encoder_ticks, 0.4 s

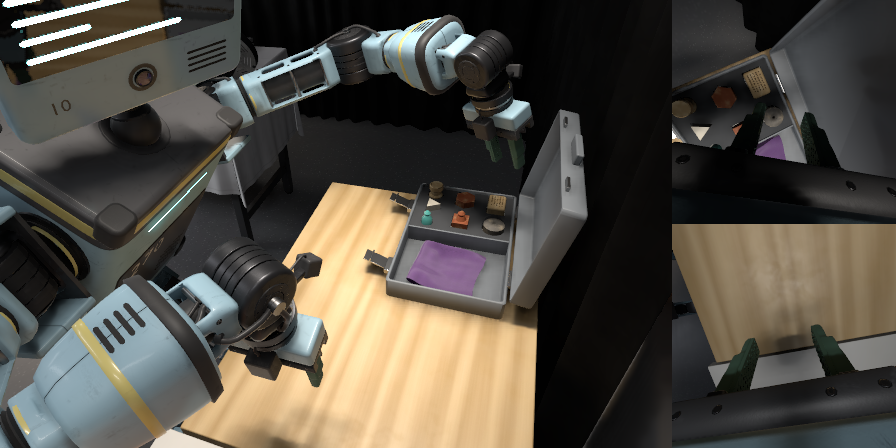R joints 143 52 -96 117 109 -83 -26, 456 -192 138, 0 19 -98, 100 1 0, 61. L joints 141 38 -95 71 83 -89 87, 687 323 187, 32 16 -93, 79 -59 17, 41. Torso joints 292. Base. Camera 661 -493 667, -30 72 -63, 94 33 -7
3680,2639,959,3378,3293,1099,1753,61,3651,2479,972,2858,2988,1036,3041,41,292,0,0,2048

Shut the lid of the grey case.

3680,2639,958,3378,3293,1099,1753,61,3696,2482,951,2917,2954,1099,2928,50,292,0,0,2048
